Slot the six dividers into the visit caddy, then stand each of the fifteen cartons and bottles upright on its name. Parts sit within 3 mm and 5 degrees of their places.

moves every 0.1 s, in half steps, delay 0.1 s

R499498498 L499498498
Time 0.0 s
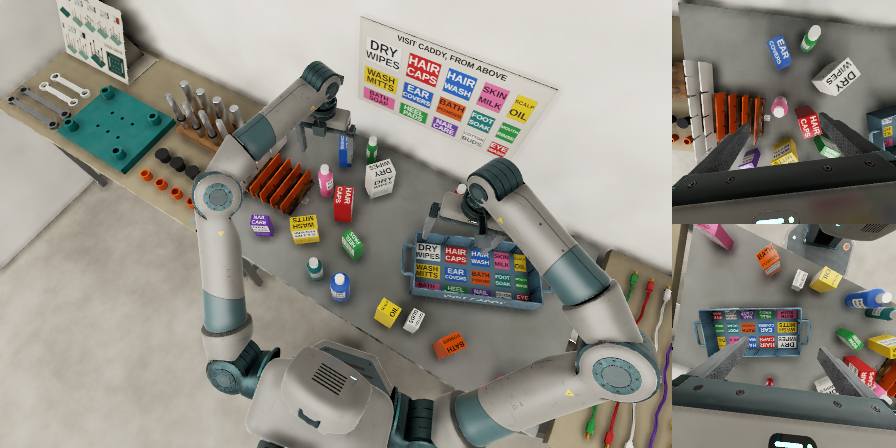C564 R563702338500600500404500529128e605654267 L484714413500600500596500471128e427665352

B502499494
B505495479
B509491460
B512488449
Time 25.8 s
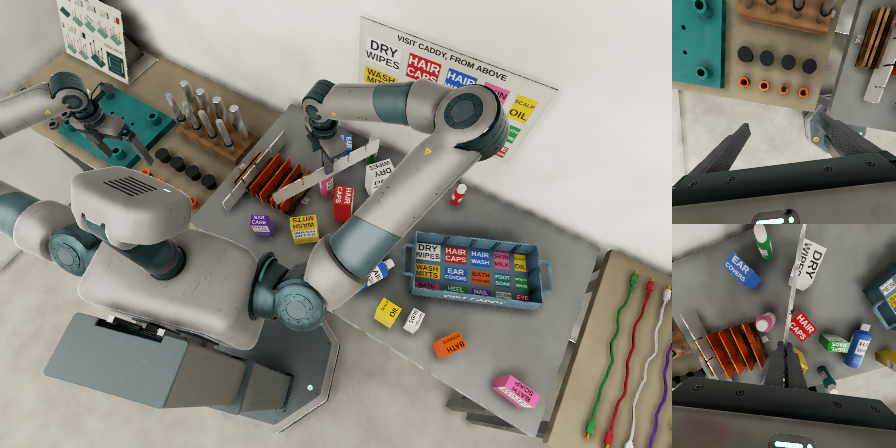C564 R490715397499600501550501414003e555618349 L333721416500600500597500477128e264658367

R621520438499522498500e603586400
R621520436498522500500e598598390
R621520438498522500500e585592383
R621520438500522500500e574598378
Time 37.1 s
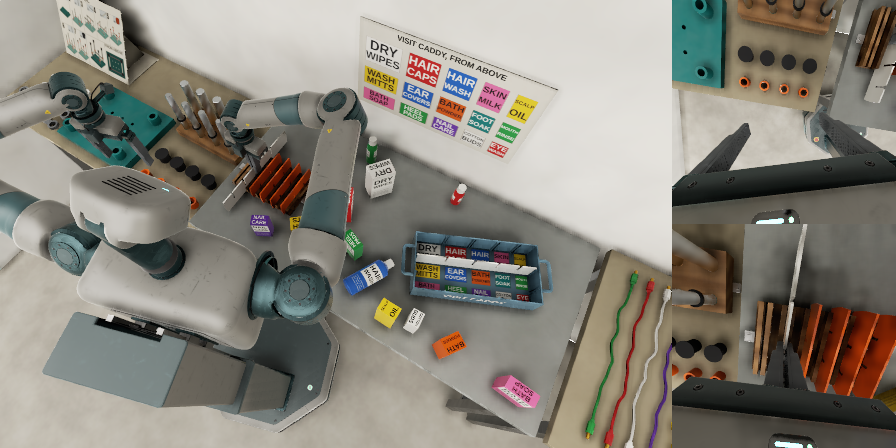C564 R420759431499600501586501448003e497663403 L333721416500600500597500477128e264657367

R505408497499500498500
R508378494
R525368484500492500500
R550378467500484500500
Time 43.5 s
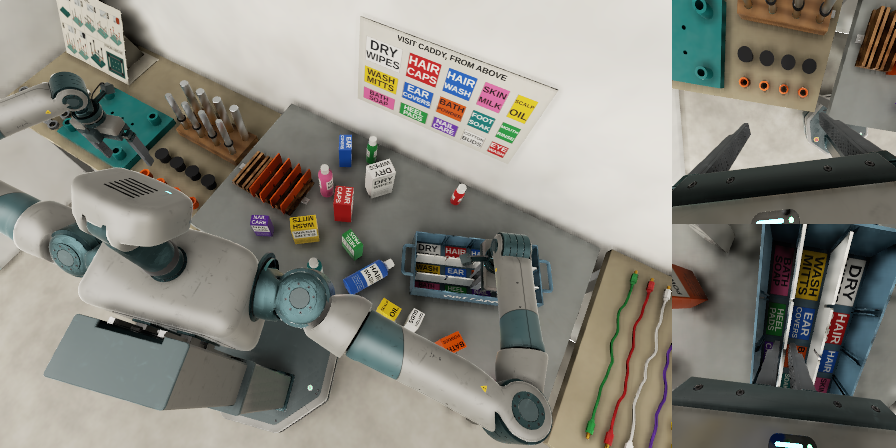C564 R592758331500600500513500599016e573684248 L334721416500600500597500477128e264657368

R482396508500506500500e503502505
R451406525500516500500e511496521
R417432543500528500510e520484536
R385458564500540500500e529478557
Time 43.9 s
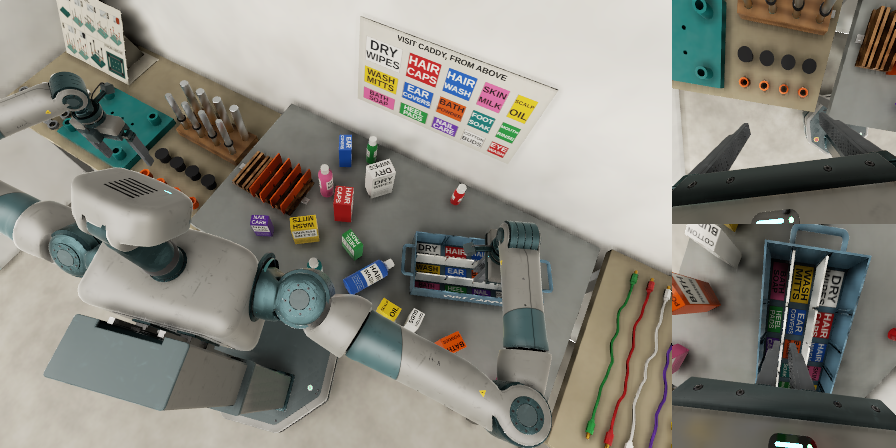C564 R587743333500600501518499598017e574683251 L334721416500600500597500477128e264657368

R368472576500546500500e536472577
R356480579500550502500e541462599
R352482580500550502500e541456615
R350484580501552502500
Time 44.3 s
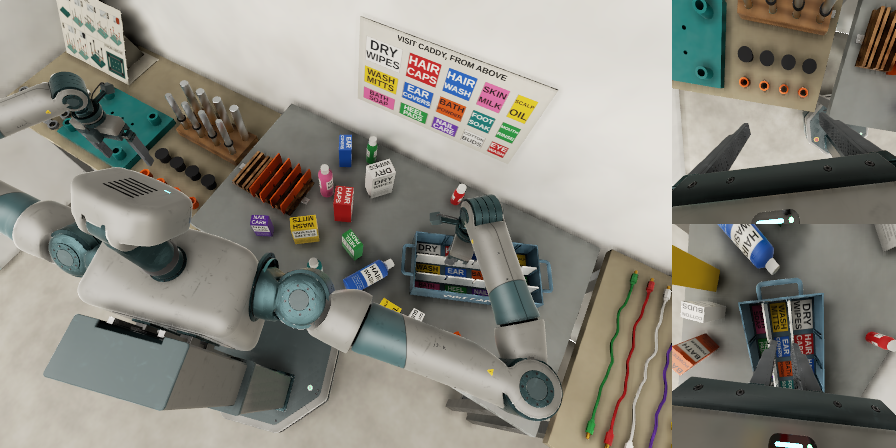C564 R564738347501600500544499590026e580677266 L334721416500600500597500477128e264657368

R352482580501552502500
R352484582501552502500
R352484582501552502500e512438682
R350484582501550502500e497434693
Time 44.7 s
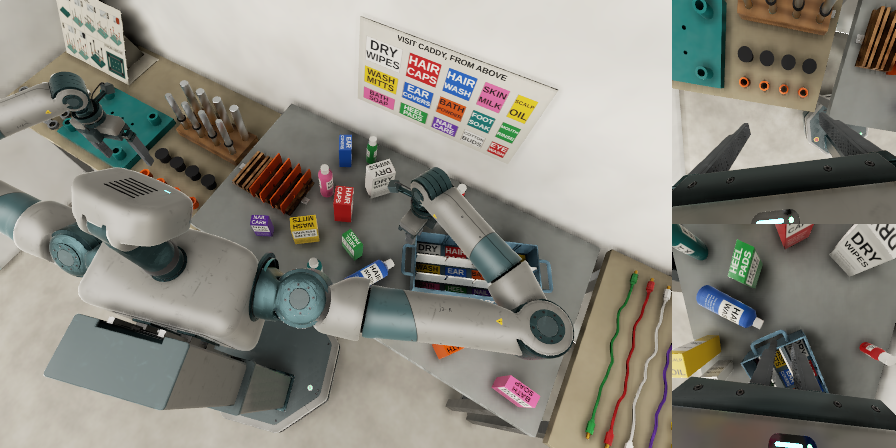C564 R539735361501600500570499572026e585667294 L334721416500600500597500477128e264657368

R350482582501552502500e476430702
R350482582501552504500e458434702
R352484582501552502500
R352490582501552502500
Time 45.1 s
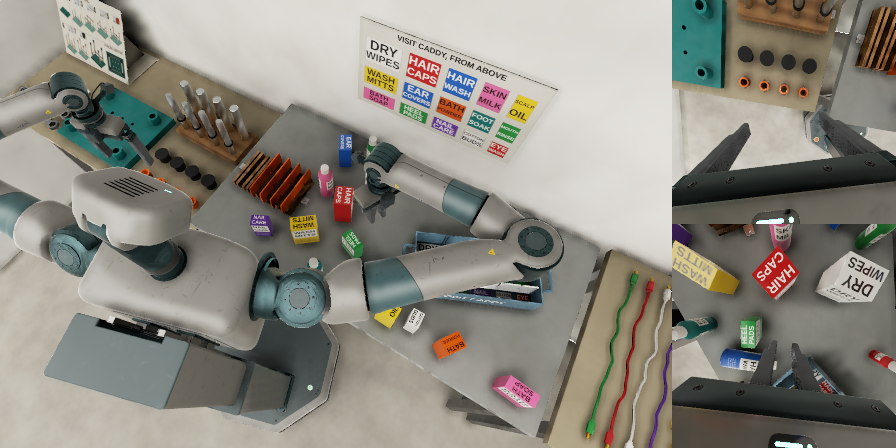C564 R513732375501600500588499547026e579656329 L333721416500600500597500477128e264657367

R350494582501550502500e408460687
R349500584501552502500e396470676
R352504582501552502500e383474662
R352514582501552502500e378488649
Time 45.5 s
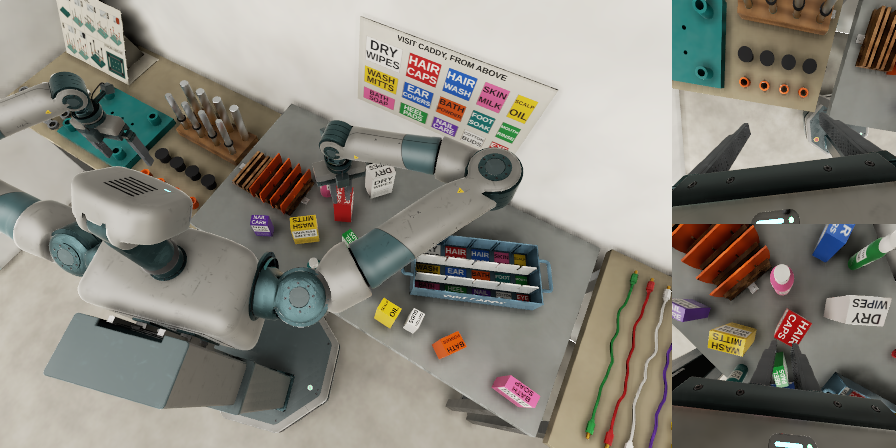C564 R488731390501600500598499518026e561649361 L333721416500600500597500477128e264657367

R354522581501550502500e369498636
R354530581501550502500e364508625
R356534581501550502500
R355536583501550502500
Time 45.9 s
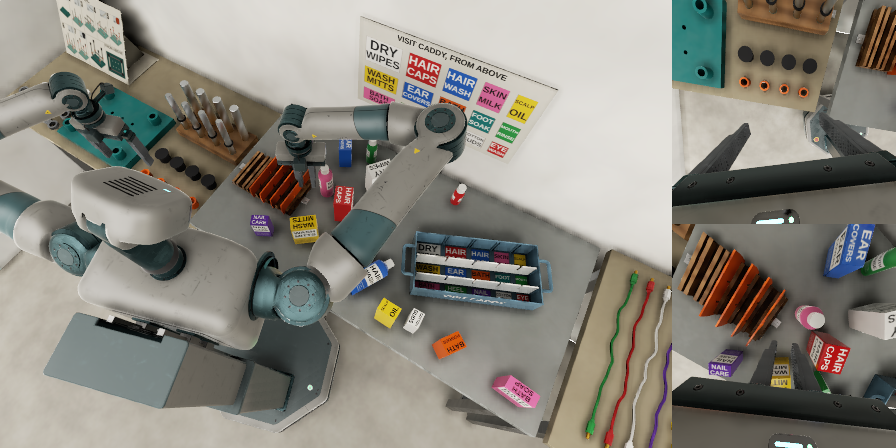C564 R462735404501600499599499487026e538649383 L333721416500600500597500477128e264657367

R358536582501550502500
R370536575504546501500
R387534564504540501500
R418532547504530501500
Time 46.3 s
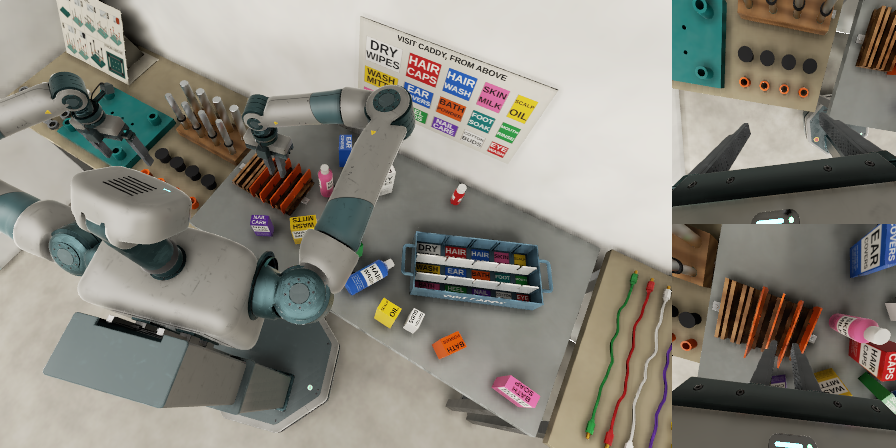C564 R438742417501600499591499459026e515654397 L333721416500600500597500477128e264657367

R445528531503520503500
R471520517
R485514509501506502500
hold
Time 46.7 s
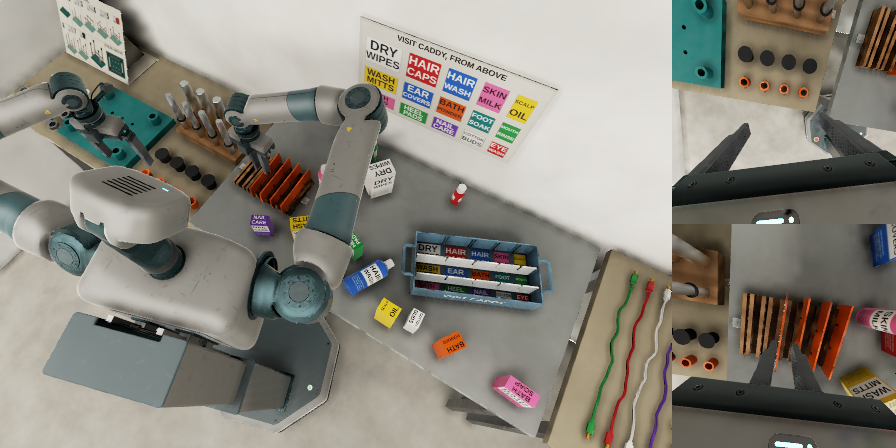C564 R429746423500600500586500449026e508658400 L333721416500600500597500477128e264657367

hold
R500498500
hold
hold
hold
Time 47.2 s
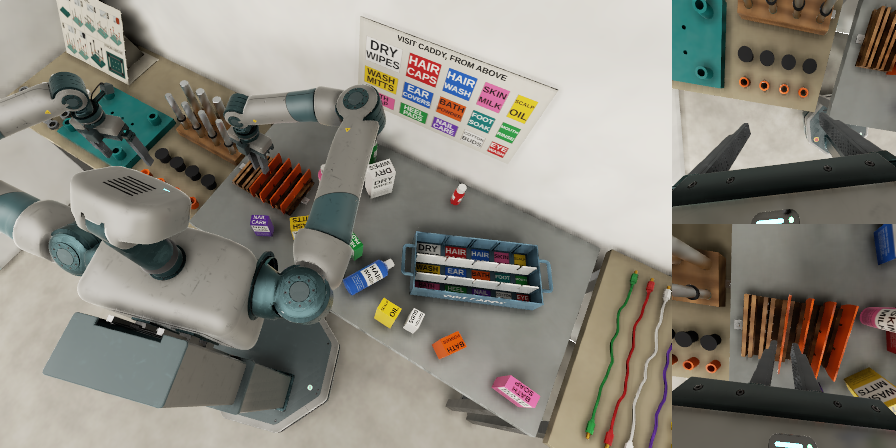C564 R428747423500600500586500448026e507658400 L333721416500600500597500477128e264657367

hold
R503498497
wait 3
R501516496
R501534496e493516504
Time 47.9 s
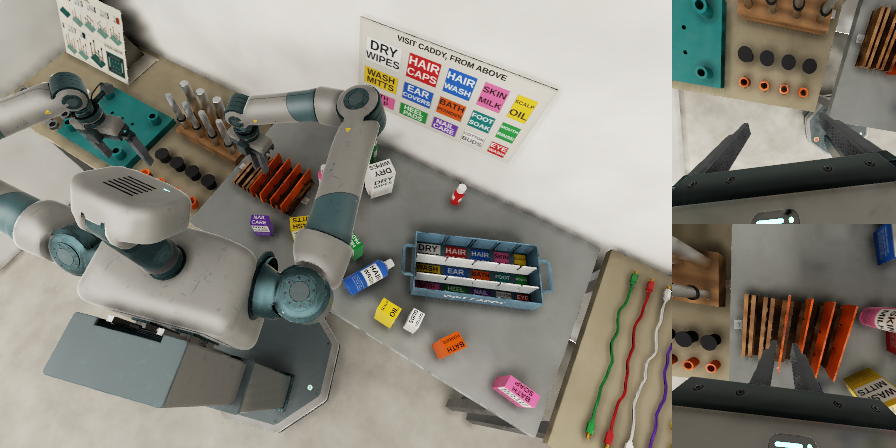C564 R428747423500600500586500448026e507658400 L333721416500600500597500477128e264657367

R501554494
R501560496
R501552496
R500534498
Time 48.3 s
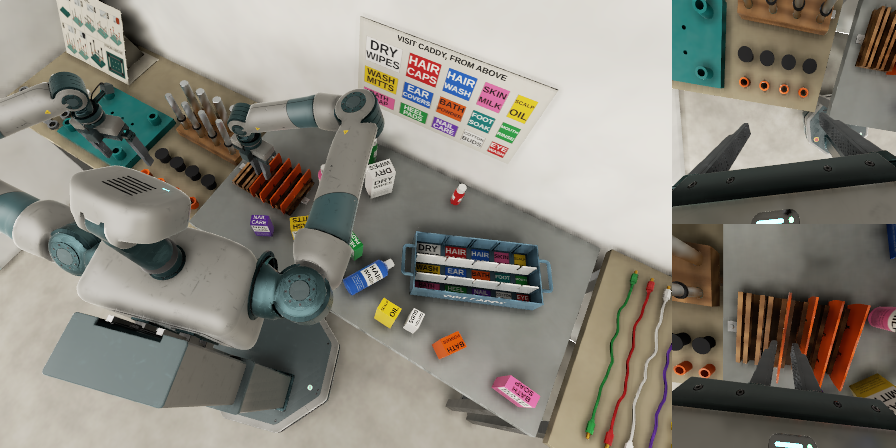C564 R428757423500600500586500448026e506664401 L333721416500600500597500477128e264657367

R502516499
hold
hold
R500498498
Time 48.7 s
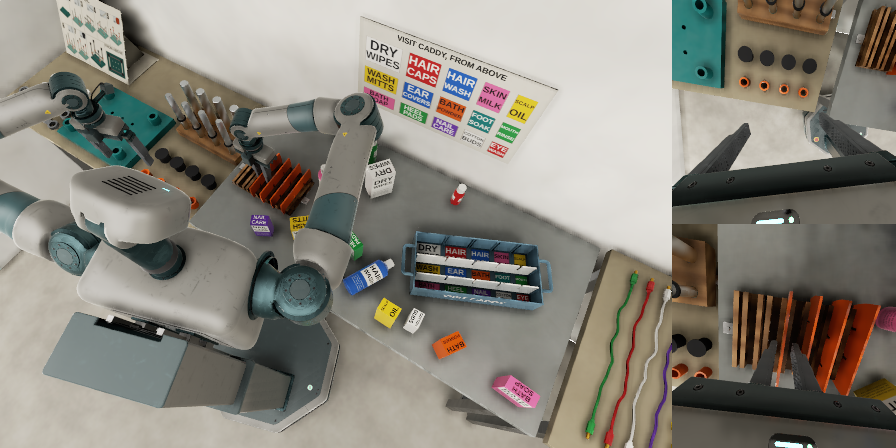C564 R428760423500600500586500448026e506665401 L333721416500600500597500477128e264657367

hold
hold
R500498498500500500474
hold
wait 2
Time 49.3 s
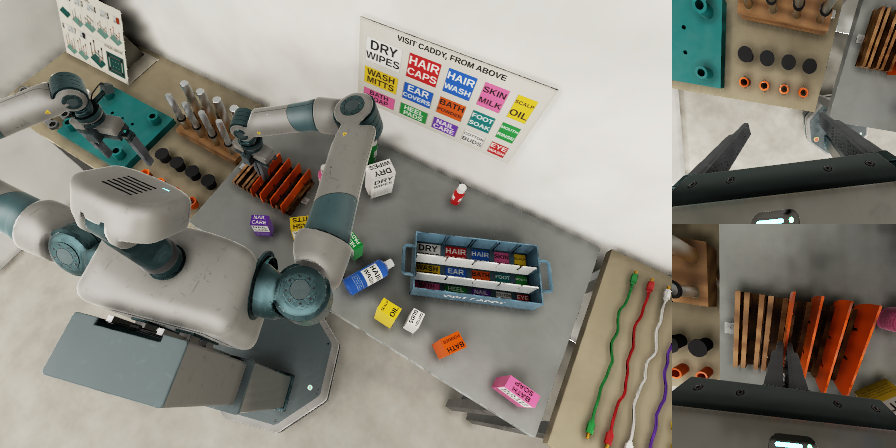C564 R428760423500600500586500448003e506665401 L333721416500600500597500477128e264657367

R505486497
R505464497
R505430497
R503396495
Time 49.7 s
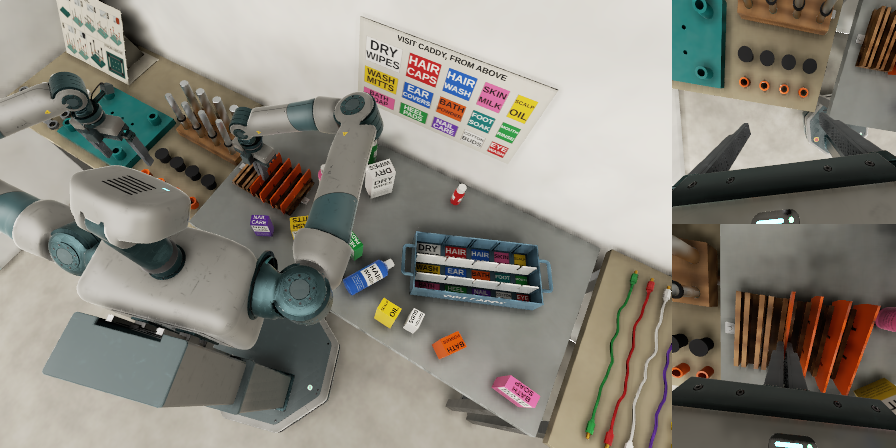C564 R428756423500600500586501448003e507662401 L333721416500600500597500477128e264657367

R513376491
R529372483500498500500
R557388471500496500500
R586408460500496500500
